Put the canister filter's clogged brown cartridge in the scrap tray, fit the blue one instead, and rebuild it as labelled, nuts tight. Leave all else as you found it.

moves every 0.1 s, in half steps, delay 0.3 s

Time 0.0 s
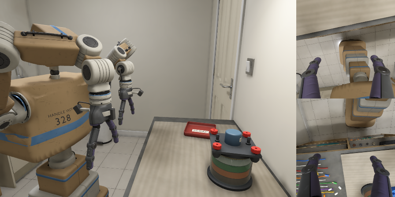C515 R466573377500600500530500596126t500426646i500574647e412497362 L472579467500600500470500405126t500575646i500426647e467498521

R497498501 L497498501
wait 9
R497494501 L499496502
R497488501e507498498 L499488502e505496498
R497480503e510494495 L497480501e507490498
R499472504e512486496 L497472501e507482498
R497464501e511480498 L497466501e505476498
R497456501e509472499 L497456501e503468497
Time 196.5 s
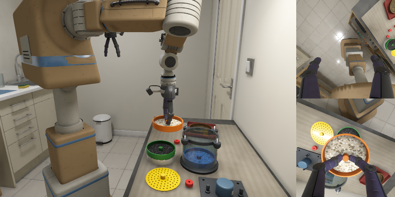C515 R522568428500600500490500599012t500485646i500514646e520477380 L445506534500600500566500425126t500575646i500426647e398432559

R563490481499526497500
R555492484499522497500
R543496486501516498500
R534502489501512498500
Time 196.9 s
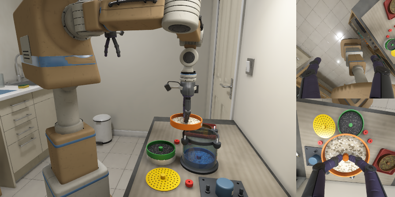C515 R540566423499600500513500599012t500485646i500514646e520477379 L445506534500600500566500425126t500575646i500426647e398432560

R519506494
R508506496
R501502498
hold
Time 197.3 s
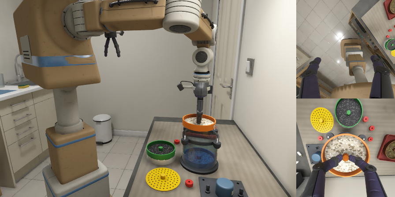C515 R549566420499600501524500597012t500485646i500514646e520477380 L445506534500600500566500425126t500575646i500426647e398432560

hold
hold
hold
hold
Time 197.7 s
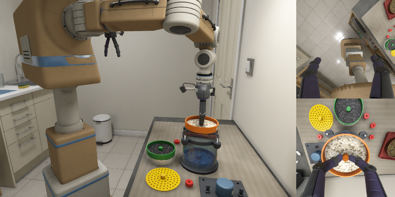C515 R550567420500600500524500597012t500485646i500514646e520477381 L445506534500600500566500425126t500575646i500426647e398432560

hold
R496508500
R496520500
R496524500
R497524501
R497524501
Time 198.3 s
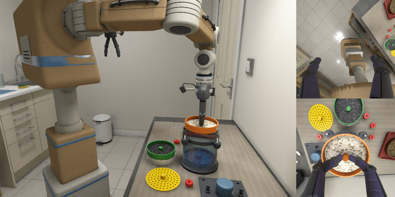C515 R550569420500600500524500597012t500485646i500514646e520478381 L445506534500600500566500425126t500575646i500426647e398432560

R496526500
R496536499
R496548500e507518522
R496558500
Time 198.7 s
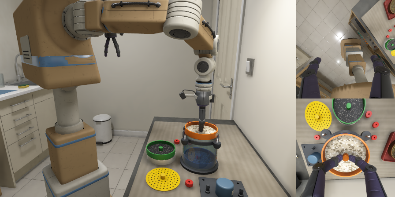C515 R550576420500600500524500597012t500485646i500514646e521481383 L445506534500600500566500425126t500575646i500426647e398432560

R496562500
R497556501
R497546501
R496534499
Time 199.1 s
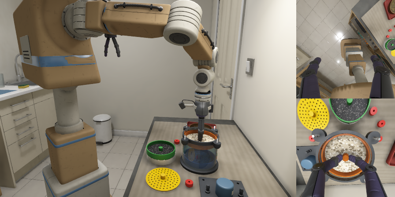C515 R550587420500600500524500597012t500485646i500514646e522486387 L445506534500600500566500425126t500575646i500426647e398432560

R496522499
R496508499
hold
hold
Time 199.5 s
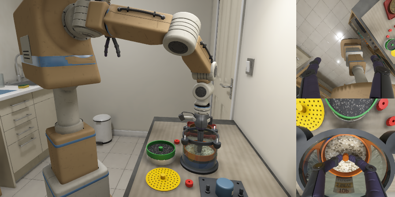C515 R550598420500600500524500597012t500485646i500514646e522491390 L445506534500600500566500425126t500575646i500426647e398432560

R497496501t500506498i500492497
Rt500501500i500499500
Rt500498500i500502500
R496492500t500496500i500504500
R496472499t500492500i500508500
R498446499i500507500
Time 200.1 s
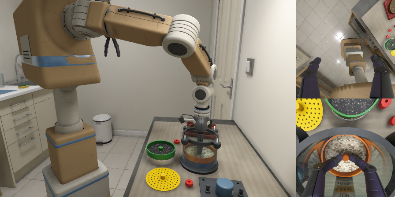C515 R550598420500600500524500597014t500485646i500515647e522491390 L445506534500600500566500425126t500575646i500426647e398432560

R496422499
R496410500t500499500i500502500
R490414503500492500500
R482424504497482501500e497466486
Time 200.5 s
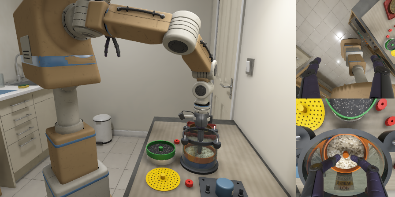C515 R550591420500600501524499597029t500477646i500522647e521486386 L445506534500600500566500425126t500575646i500426647e398432560

R462442510497478501500e499474491
R443460515499474502500e499482491
R421484522499470502500
R405502527500466500500
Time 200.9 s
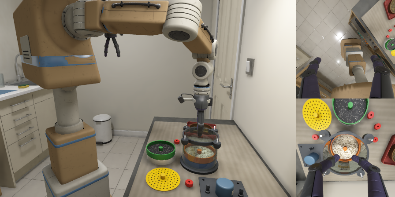C515 R547574421501600500516500599030t500476646i500523647e520479381 L445506534500600500566500425126t500575646i500426647e398432559

R400518529500464500500
R409530526499464502500
R423542523499468502500
R435552519501470503500
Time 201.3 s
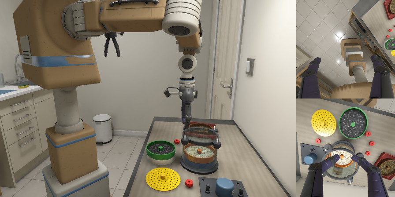C515 R530572426501600500492500600030t500476646i500523647e520479380 L445506534500600500566500425126t500575646i500426647e398432559

R453554512502472501500
R467550507502476501500
R479544505500482500500
R489538502500488500500e503516520
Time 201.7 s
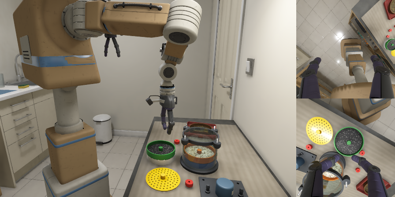C515 R515583431500600500469500595030t500476646i500523647e522486387 L445506534500600500566500425126t500575646i500426647e398432559

R495526502
R497514501
R496506499
hold
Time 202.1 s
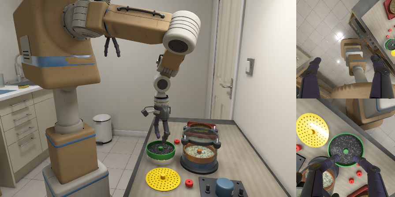C515 R512593431500600500457500590030t500476646i500523647e522490390 L445506534500600500566500425126t500575646i500426647e398432559

hold
R497496501
hold
hold
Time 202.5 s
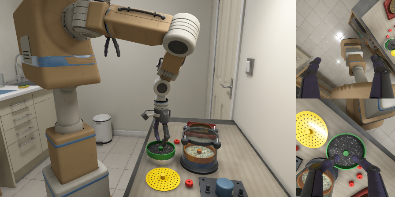C515 R512594431500600500457500590030t500476646i500523647e522490390 L445506534500600500566500425126t500575646i500426647e398432559

hold
R496514500
R496530500
R496530500
R497524501t500505500i500495500
R497512501
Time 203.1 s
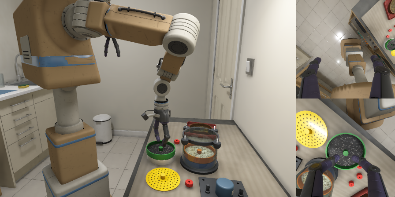C515 R512597432500600500457500590030t500476646i500523647e522492392 L445506534500600500566500425126t500575646i500426647e398432559

Rt500505500i500494500
Rt500505500i500494500
Rt500505500i500494500
Rt500505500i500494500
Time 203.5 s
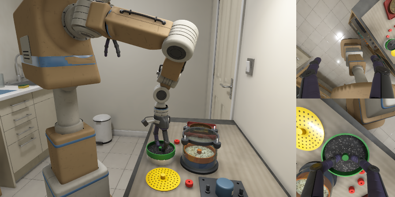C515 R512601432500600500457500590022t500481646i500519647e522495393 L445506534500600500566500425126t500575646i500426647e398432559

Rt500502499i500497499
Rt500506497i500491496
Rt500510495i500485493
R498494499t500511495i500484492
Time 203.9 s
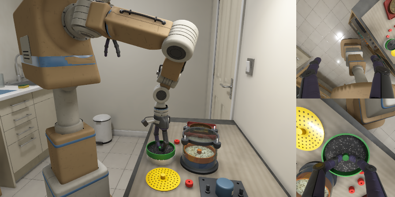C515 R512601432500600500457500590015t500484647i500515648e522494393 L445506534500600500566500425126t500575646i500426647e398432559

R496472499500504500500t500511496i500484493
R496444500500512500500
R497418501500520500500
R498402499500528500500
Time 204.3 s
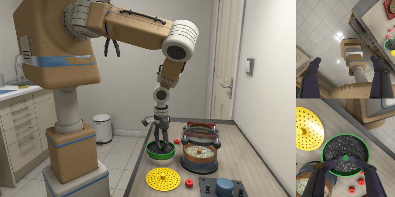C515 R512599432500600500458500591012t500485646i500514646e522493392 L445506534500600500566500425126t500575646i500426647e398432559

R503400497500530500500
R512408496498528499500
R529426491497526501500e498458482
R548442486499526502500
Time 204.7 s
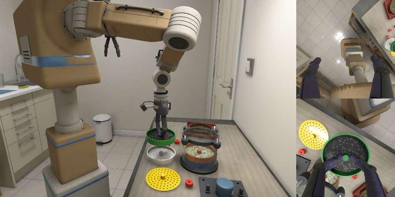C515 R512581432500600501476499597012t500485646i500514646e522484386 L445506534500600500566500425126t500575646i500426647e398432559

R570458479500528500500
R583472473498528499500
R587480472498528499500
R579486476501526498500
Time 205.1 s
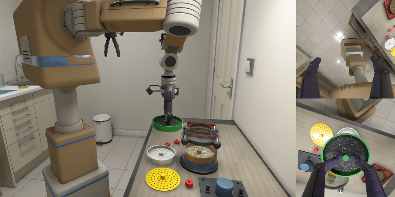C515 R523568428500600501496499600012t500485646i500514646e520478380 L445506534500600500566500425126t500575646i500426647e398432559

R569490481501524498500
R560492482499520497500
R548498486499514497500
R536502490499510497500
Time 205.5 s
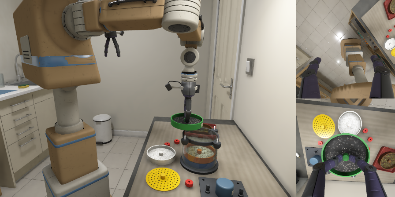C515 R540566423499600501516499599012t500485646i500514646e519477378 L445506534500600500566500425126t500575646i500426647e398432560

R520504492
R508506495
R501504498
R498498499500502500500
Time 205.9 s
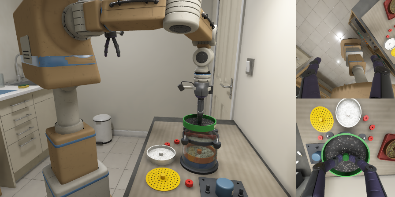C515 R549566420500600500524500597012t500485646i500514646e520477380 L445506534500600500566500425126t500575646i500426647e398432560

hold
hold
hold
hold
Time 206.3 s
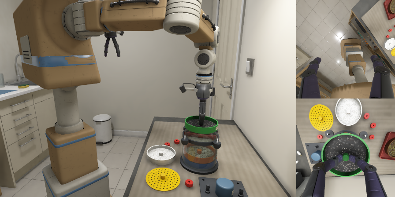C515 R550567420500600500524500597012t500485646i500514646e520477381 L445506534500600500566500425126t500575646i500426647e398432560

hold
R497508501
R497522501
R496526500
R496526500
R496526500
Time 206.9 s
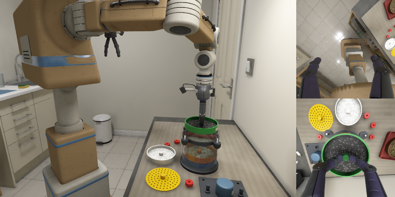C515 R550570420500600500524500597012t500485646i500514646e521478382 L445506534500600500566500425126t500575646i500426647e398432560

R496526499
R496538499e506514517
R497550501e505518521
R497554501e504522523
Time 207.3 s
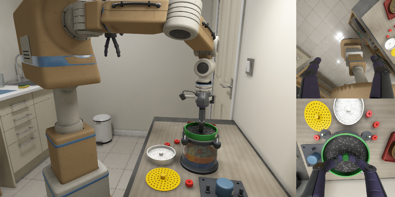C515 R550577420500600500524500597012t500485646i500514646e521481383 L445506534500600500566500425126t500575646i500426647e398432560

R496550500
R496540500
R496524500
R498510499
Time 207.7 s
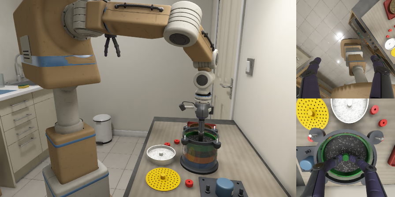C515 R550589420500600500524500597012t500485646i500514646e522486387 L445506534500600500566500425126t500575646i500426647e398432560

hold
hold
Rt500509497i500488496
Rt500503499i500496499
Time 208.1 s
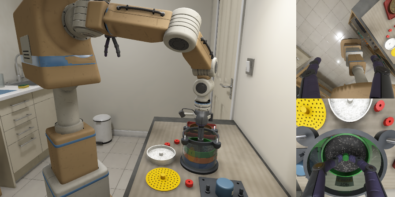C515 R550593420500600500524500597013t500485646i500514647e522488388 L445506534500600500566500425126t500575646i500426647e398432560

Rt500499500i500501500
R496494500t500497500i500503500
R496472500t500495500i500505500
R496446500500498500500t500492500i500508500
R496426499500496500500t500494500i500506500
R494416500500492500500t500497500
R482422504500486500500i500501500
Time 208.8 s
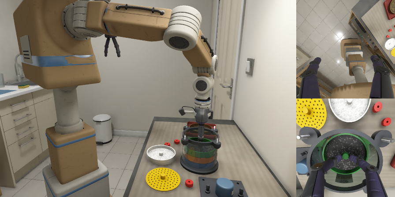C515 R550587420500600500524500597024t500480646i500520647e522485386 L445506534500600500566500425126t500575646i500426647e398432560

R469436508500482500500
R455460513497480501500
R437482519497478501500
R419508523499474502500
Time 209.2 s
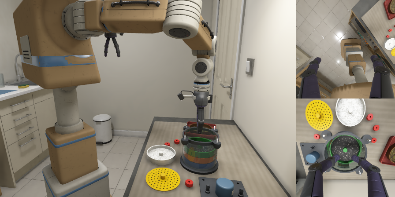C515 R547572421501600501514499599030t500476646i500523647e520479380 L445506534500600500566500425126t500575646i500426647e398432560

R405530527499470502500
R405546527500468500500e509516522
R409556526502468501500
R426562522502470501500
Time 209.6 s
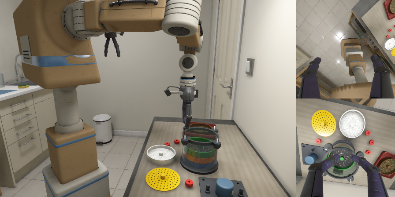C515 R531573426500600500495500600030t500476646i500523647e520480380 L445506534500600500566500425126t500575646i500426647e398432560

R441566516501472503500
R460560511502476501500
R472556507500480500500
R482548504500486500500
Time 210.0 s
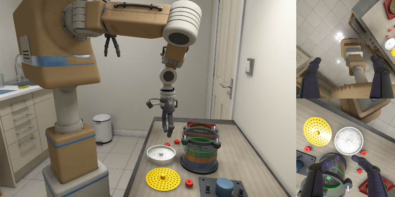C515 R516587431500600500473500596030t500476646i500523647e522486387 L445506534500600500566500425126t500575646i500426647e398432559

R490538503502490501500
R495524502503494499500
R496514500
R496506499
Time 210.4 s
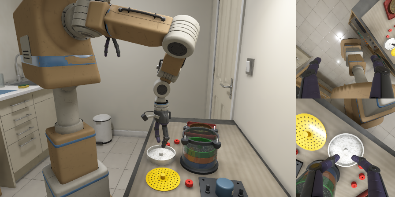C515 R512598432500600500462500592030t500476646i500523647e522493391 L445506534500600500566500425126t500575646i500426647e398432559

R497500501500500500500
hold
hold
hold
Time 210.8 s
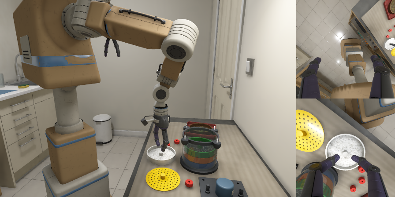C515 R512600432500600500461500592030t500476646i500523647e522494392 L445506534500600500566500425126t500575646i500426647e398432559

R498512499
R500528500
R500532500e500516517
R498524499t500505500i500494500
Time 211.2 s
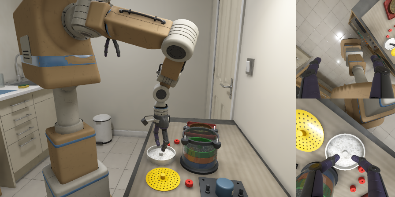C515 R512602432500600500461500592030t500476646i500523647e521495392 L445506534500600500566500425126t500575646i500426647e398432559

R498510499
R498502499t500505500i500494500
R498498499t500505500i500494500
Rt500505500i500494500
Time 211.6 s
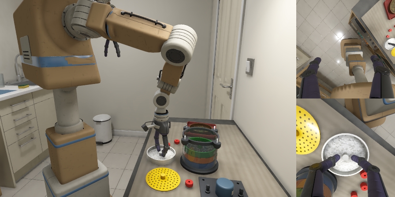C515 R512607432500600500461500592023t500480646i500519647e521498394 L445506534500600500566500425126t500575646i500426647e398432559

Rt500505500i500494500
Rt500503499i500496498
Rt500506497i500490495
Rt500510495i500484492
R496494499t500511495i500483493
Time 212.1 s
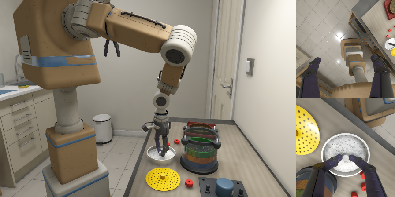C515 R512607432500600500461500592014t500484647i500515648e521498394 L445506534500600500566500425126t500575646i500426647e398432559

R496474499500504500500
R497448501500510500500
R497422501500516500500
R498406499500522500500
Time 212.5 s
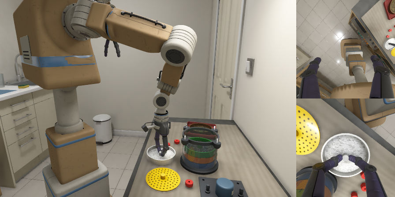C515 R512607431500600500461500592012t500485646i500514646e521497393 L445506534500600500566500425126t500575646i500426647e398432559

R498398499498526499500
R500398500497526501500e504450484
R508408496497524501500e501454485
R520420492498522499500e498458482
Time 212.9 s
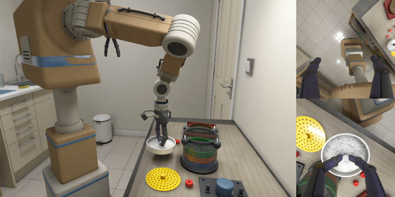C515 R512590432500600501474499596012t500485646i500514646e522488388 L445506534500600500566500425126t500575646i500426647e398432559

R539440487500522500500
R558454481499522502500
R574468478499524502500
R581478477500524500500
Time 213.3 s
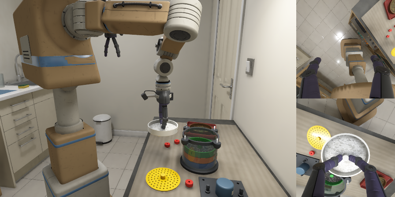C515 R516572431501600501491500600012t500485646i500514646e521479382 L445506534500600500566500425126t500575646i500426647e398432559

R580486474499522497500
R570488477499520497500
R560490482499518497500
R550494485499514497500
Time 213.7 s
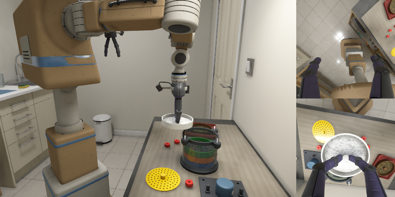C515 R532566425499600501509499600012t500485646i500514646e519477378 L445506534500600500566500425126t500575646i500426647e398432559

R543500486501512498500
R531504490500508500500
R517506494
R508506496499502497500
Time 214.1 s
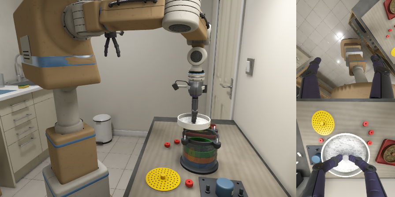C515 R546565421500600500521500598012t500485646i500514646e520477379 L445506534500600500566500425126t500575646i500426647e398432559

R501502498
hold
hold
hold
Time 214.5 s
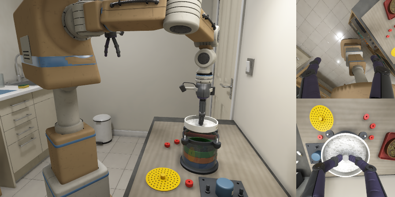C515 R550567420500600500524500597012t500485646i500514646e520477381 L445506534500600500566500425126t500575646i500426647e398432559

hold
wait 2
R497508501
R497522501
R497526501
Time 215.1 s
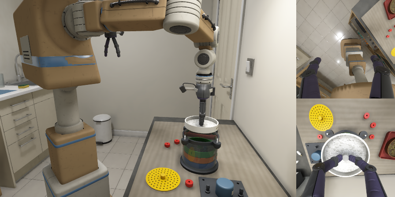C515 R550567420500600500524500597012t500485646i500514646e520477381 L445506534500600500566500425126t500575646i500426647e398432559

R496526500
R496526500e504504512
R496526500
R497528501
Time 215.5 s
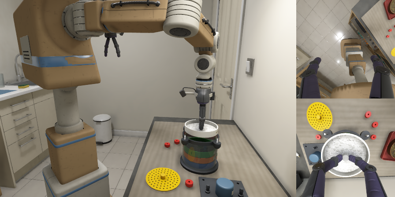C515 R550573420500600500524500597012t500485646i500514646e521480382 L445506534500600500566500425126t500575646i500426647e398432559

R497534501
R496532500
R496528499
R497522501
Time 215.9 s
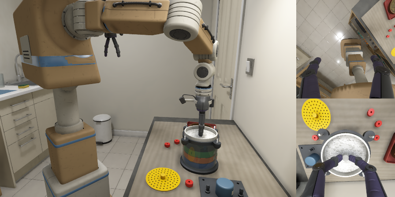C515 R550581420500600500524500597012t500485646i500514646e522482384 L445506534500600500566500425126t500575646i500426647e398432560

R497514501
R496504500
R496498499
hold
